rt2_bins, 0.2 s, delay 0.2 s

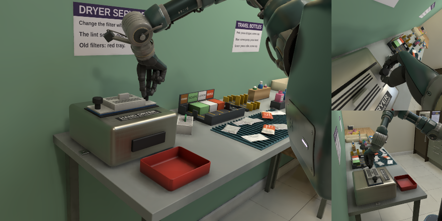R 438 -465 156, -2 -1 -100, -20 -98 1, 20, tips 16 27 124, 23 64 126, 6 61 125, -10 43 56, -22 42 51. Base. Camera 221 382 372, 17 -94 -30, -98 -20 8

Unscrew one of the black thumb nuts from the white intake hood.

0 129 128 128 128 128 210 242 127 129 127 128 128 128 128 128 128 128 128 128 128 128 128 128 128 128
